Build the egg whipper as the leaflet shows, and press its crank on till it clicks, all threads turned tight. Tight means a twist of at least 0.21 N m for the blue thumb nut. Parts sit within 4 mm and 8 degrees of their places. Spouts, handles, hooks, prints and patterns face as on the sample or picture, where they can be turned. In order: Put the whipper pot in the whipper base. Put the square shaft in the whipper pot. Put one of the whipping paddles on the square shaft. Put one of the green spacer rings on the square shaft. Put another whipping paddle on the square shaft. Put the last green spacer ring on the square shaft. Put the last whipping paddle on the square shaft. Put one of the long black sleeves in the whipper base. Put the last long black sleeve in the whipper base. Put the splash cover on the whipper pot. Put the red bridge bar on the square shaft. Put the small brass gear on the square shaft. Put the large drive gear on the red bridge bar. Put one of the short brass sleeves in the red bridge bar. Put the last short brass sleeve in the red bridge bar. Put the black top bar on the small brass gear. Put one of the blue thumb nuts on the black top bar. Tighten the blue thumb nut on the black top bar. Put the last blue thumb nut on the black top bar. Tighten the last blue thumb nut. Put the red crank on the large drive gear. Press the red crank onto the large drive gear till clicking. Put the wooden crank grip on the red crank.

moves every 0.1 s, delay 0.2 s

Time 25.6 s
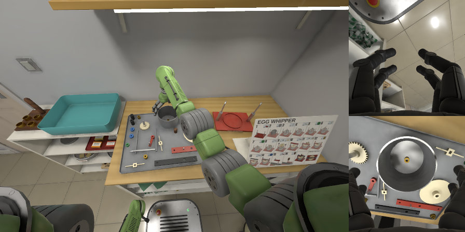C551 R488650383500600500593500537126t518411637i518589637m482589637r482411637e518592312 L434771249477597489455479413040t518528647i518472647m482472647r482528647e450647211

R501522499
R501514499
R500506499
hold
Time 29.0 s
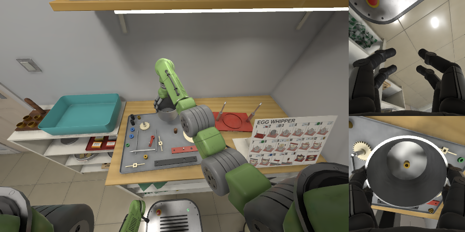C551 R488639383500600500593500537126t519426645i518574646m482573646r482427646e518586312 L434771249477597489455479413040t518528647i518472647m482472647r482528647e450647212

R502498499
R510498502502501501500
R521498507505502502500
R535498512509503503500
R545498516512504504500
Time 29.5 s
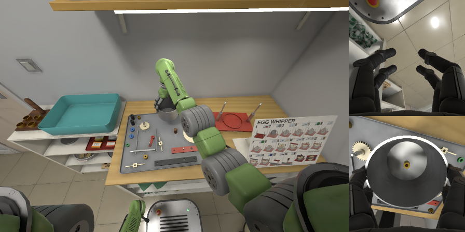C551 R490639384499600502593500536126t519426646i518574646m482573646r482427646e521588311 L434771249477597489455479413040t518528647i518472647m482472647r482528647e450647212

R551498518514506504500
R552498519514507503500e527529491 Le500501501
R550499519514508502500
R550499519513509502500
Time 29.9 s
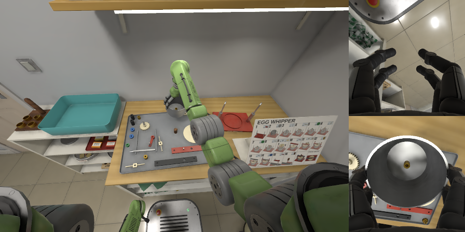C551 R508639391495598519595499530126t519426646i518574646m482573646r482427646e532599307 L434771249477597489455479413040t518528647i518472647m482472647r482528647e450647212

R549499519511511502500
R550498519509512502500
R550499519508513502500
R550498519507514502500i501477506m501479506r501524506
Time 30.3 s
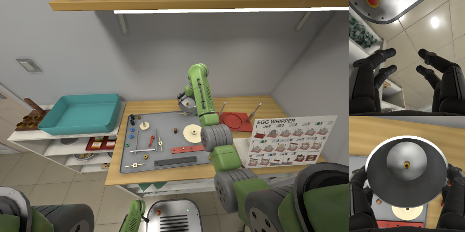C551 R529639401495593536599499516126t519426646i518574646m482573646r482427646e541606306 L434771249477597489455479413040t518528647i518472647m482472647r482528647e450647212

R551499517504516502500
R551499515502516503500
R551498514501516503500
R551498512499516503500
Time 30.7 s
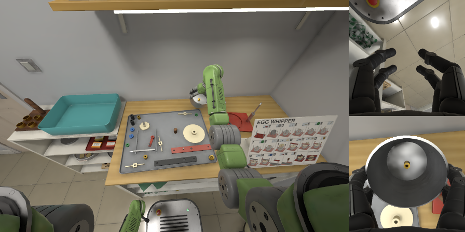C551 R550639409501591542600502495126t519427646i518574645m482574646r482427646e549604309 L433771249477597489455479413040t518528647i518472647m482472647r482528647e450647212

R553498509497516503500
R553499505495514503500
R553499498493513503500e525474516
R551499491491512502500e525473513
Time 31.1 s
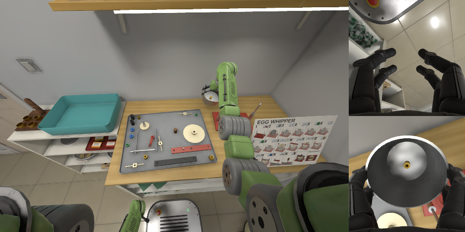C551 R572640414505592539596506473126t519427646i518574645m482574646r482427646e559595315 L433771249477597489455479413040t518528647i518472647m482472647r482528647e450647212

R547500480490511502500t499518505i501476506m501478506r501523506e524478508
R541500470489509503500e522484501
R531502458487508504500
R522502453486507504500
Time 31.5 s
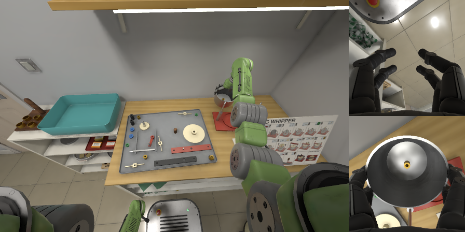C551 R593641409507597525590505457126t519427646i518575645m482574646r482427646e569587318 L433771249477597489455479413040t518528647i518472647m482472647r482528647e449647211

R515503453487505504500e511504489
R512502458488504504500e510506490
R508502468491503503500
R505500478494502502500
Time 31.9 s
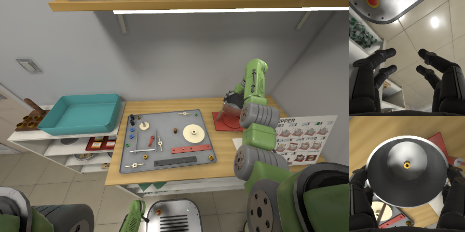C551 R602643391502600507586502448126t519427646i518575645m482574646r482427646e574588314 L433771249477597489455479413040t518528647i518472647m482472647r482528647e449647212

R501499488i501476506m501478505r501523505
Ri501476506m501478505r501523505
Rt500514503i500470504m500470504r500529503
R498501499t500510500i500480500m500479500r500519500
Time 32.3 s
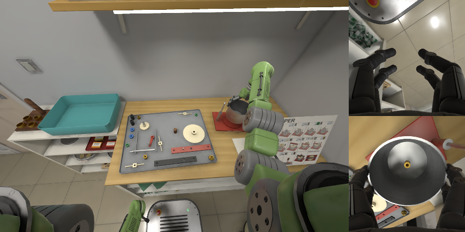C551 R605643383500600500584500446105t518439650i518560650m482561649r482441650e575588312 L433771249477597489455479413040t518528647i518472647m482472647r482528647e449647212

Rt500488496i500517496m500517496r500481496
Rt500483495i500527495m500526495r500473495
Rt500478496i500532495m500532495r500468495
Rt500483495i500523493m500522493r500477493
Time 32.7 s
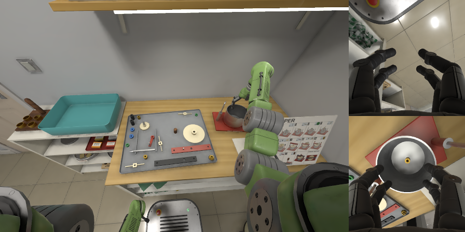C551 R604644383500600500584500446093t518442649i518551651m482551650r482449651e575588312 L433771249477597489455479413040t518528647i518472647m482472647r482528647e449647212

R499499498t500484493i500519491m500519491r500480491
Rt500486492i500514492m500514492
Rm500509495r500492495
Ri500504498
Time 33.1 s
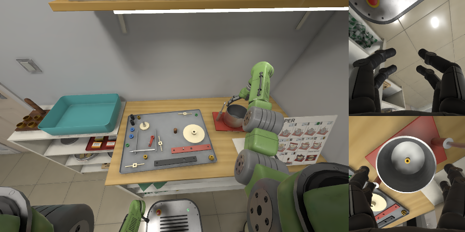C551 R604644383500600500584500446126t518419642i518581642m482581642r482419642e575588312 L433771249477597489455479413040t518528647i518472647m482472647r482528647e449647212

Rt500500499
Rt500501501
hold
hold
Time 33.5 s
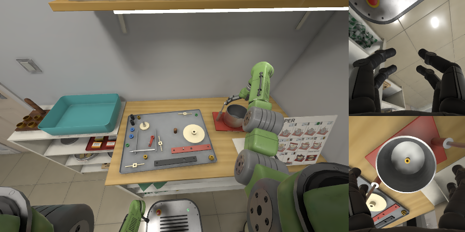C551 R604644383500600500584500446126t518413639i518587639m482587638r482414639e575588312 L433771249477597489455479413040t518528647i518472647m482472647r482528647e449647212

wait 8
R499502499
R499505500
R499507500500500499500
R498506500499500498500
R498501499498500496500
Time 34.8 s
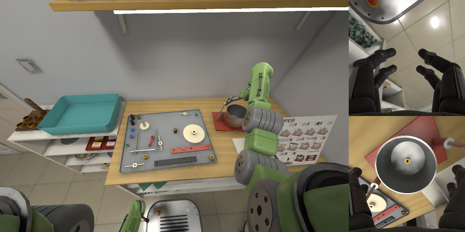C551 R604646383500600499584500446126t518413639i518587639m482587638r482414639e575589312 L433771249477597489455479413040t518528647i518472647m482472647r482528647e449647212

R499495499498500494500
R498501499498500495500
R498513499499500496500
R499521500
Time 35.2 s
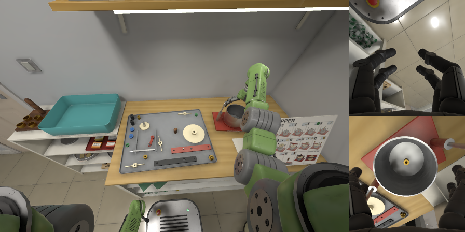C551 R604646383506600497584493446126t518413639i518587639m482587638r482414639e573590313 L433771249477597489455479413040t518528647i518472647m482472647r482528647e449647212

R499521500500500499500
R499516499
R499510499
R499504499
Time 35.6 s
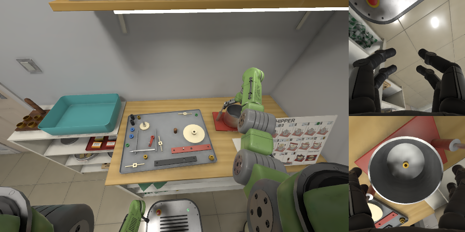C551 R604655384508600496584491446126t518413639i518587639m482587638r482414639e572593314 L433771249477597489455479413040t518528647i518472647m482472647r482528647e449647212

R499501498
hold
Rt500505503i500496503m500497502r500502502
Rt500511506i500491506m500492505r500508505
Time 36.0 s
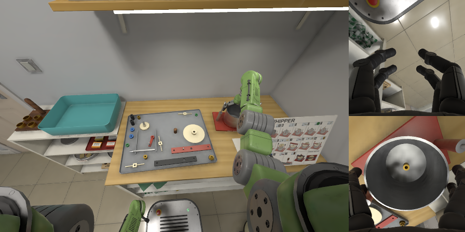C551 R604657384509600496584491446126t518413639i518587639m482587638r482414639e572594313 L433771249477597489455479413040t518528647i518472647m482472647r482528647e449647212

Rt500514507i500487507m500488507r500512507
Rt500512505i500486506m500489507r500513506
Rt500505502i500487503m500489504r500511504
Rt500494497i500500501m500501500r500499500
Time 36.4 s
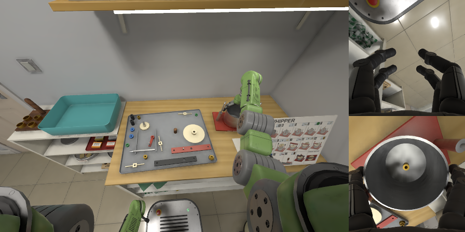C551 R604657384508600496584491446126t518424645i518578644m482579644r482421644e572594313 L433771249477597489455479413040t518528647i518472647m482472647r482528647e449647212

Rt500503501i500487505m500486505r500513505
Rt500516505i500471508m500472507r500530508
Rt500526506i500456507m500457507r500544508
R499500499m500461505
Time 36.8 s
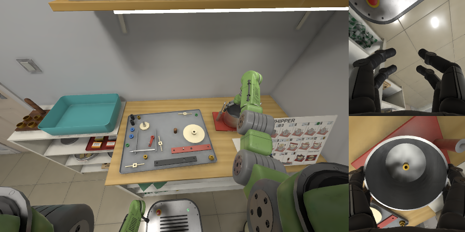C551 R604656384509600496584491446126t518424645i518574646m482573646r482424645e572594314 L433771249477597489455479413040t518528647i518472647m482472647r482528647e449647212

Rm500463505r500541507
hold
hold
hold
hold
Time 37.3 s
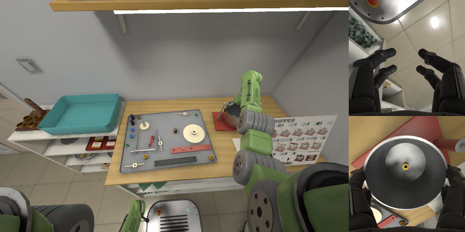C551 R604656384508600496584491446126t519426645i518572646m482571647r482425645e572594314 L433771249477597489455479413040t518528647i518472647m482472647r482528647e450647212

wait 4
R500497498501500502500
R500494498502500504500
R500494498503500506500
R500494498503500506500
hold
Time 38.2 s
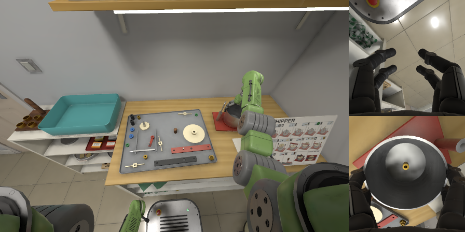C551 R604656383505600498584495446126t519426645i518572646m482571647r482425645e574594312 L433771249477597489455479413040t518528647i518472647m482472647r482528647e449647212

hold
hold
hold
R499498499501500498500
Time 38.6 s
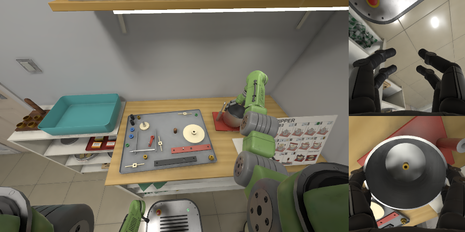C551 R604655383500600500584500446126t519426645i518572646m482571647r482425645e574594312 L433771249477597489455479413040t518528647i518472647m482472647r482528647e449647212

R499498498502500497500
R499499497502500497500
R499500498
R499501499t499523506i501461506m501465505r501541507
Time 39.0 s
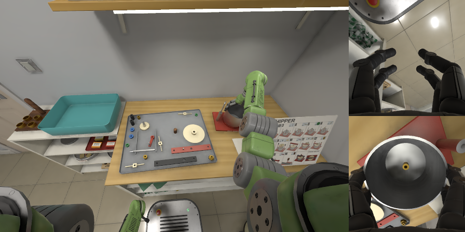C551 R604656383503600501584498446126t519426645i518572646m482571647r482425645e573596310 L433771249477597489455479413040t518528647i518472647m482472647r482528647e449647212

hold
R499498499
R499496499
R499498498
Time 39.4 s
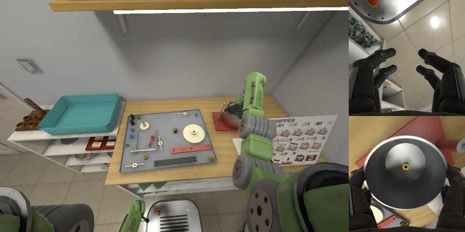C551 R604657383504600502584498446126t519426645i518572646m482571647r482425645e573597310 L433771249477597489455479413040t518528647i518472647m482472647r482528647e449647212

R499501498
hold
R499499499i501461506m501465506r501541507
Ri501461506m501465506r501541507
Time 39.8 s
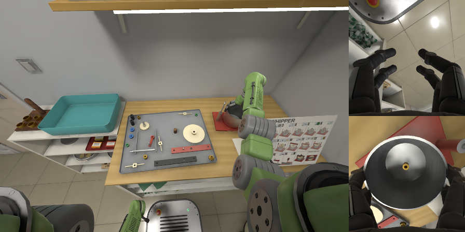C551 R604657383504600502584498446126t519426645i518572646m482571647r482425645e573597310 L433771249477597489455479413040t518528647i518472647m482472647r482528647e449647212

Ri501461506m501465506r501541507
Ri501461506m501465506r501541507
R499498498i501461506m501465506r501541507
R499499498t499518505i501471506m501474505r501531507
Rt500506502i500490503m500491503r500510504
Rt500499500i500500501m500500501r500500501
Rt500498500i500501500m500501500r500499500
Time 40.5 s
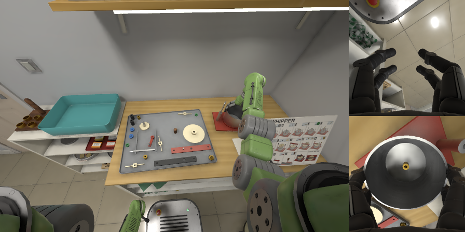C551 R604657383504600502584498446126t519425645i518574646m482572646r482424645e573597310 L433771249477597489455479413040t518528647i518472647m482472647r482528647e449647212

Rt500498500i500500501m500500501r500499501
Rt500498500i500500501m500500501r500500501
Rt500496498i500503499m500503499r500498499
Rt499491494i500509494m500510494r500494495
Rt499491494i500511492m500513491r500492493
Rt500495496i500508494m500510493r500493495
Rt500499499i500503497m500504497r500497498
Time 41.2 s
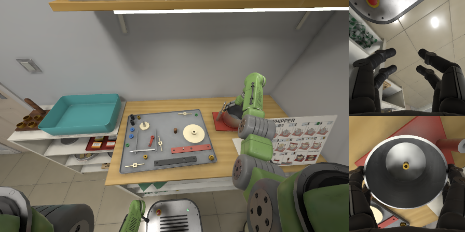C551 R604657383504600502584498446126t519416641i518581643m482580643r482418642e573597310 L433771249477597489455479413040t518528647i518472647m482472647r482528647e449647212

Ri500500501
Rt500501501i500499501m500499501r500501501
Rm500499501r500501501
hold
hold
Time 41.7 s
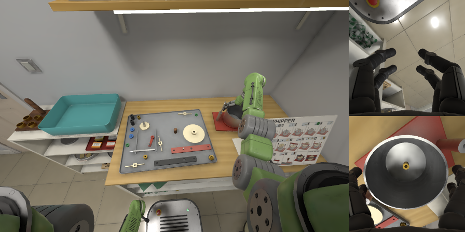C551 R604657383504600502584498446126t519414639i518586639m482586639r482414639e573597310 L433771249477597489455479413040t518528647i518472647m482472647r482528647e449647212

hold
hold
R498498499
hold
R498499499
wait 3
